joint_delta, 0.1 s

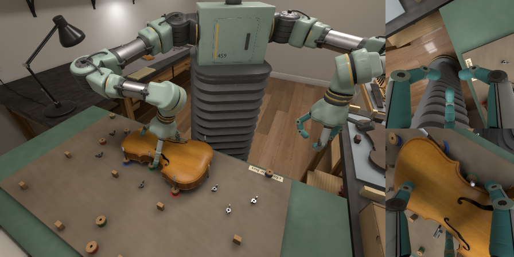R joints 69 55 -87 126 -150 129 149, 337 -308 898, -18 -25 -95, 53 79 -31, 142, tips 0 -82 147, 72 40 147, -72 40 146. L joints 82 44 -82 114 -133 116 5, 453 198 984, 0 0 -100, 90 -44 0, 38, tips 0 27 133, 24 -13 132, -23 -13 133. Torso joints 412. Base. Camera 869 -219 1392, -78 6 -62, 8 100 0

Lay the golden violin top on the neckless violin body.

R502500500501501502499500t500500500i500502500m501501499 L500500500500500500500499t500500500i500500500m500500500 B500500500
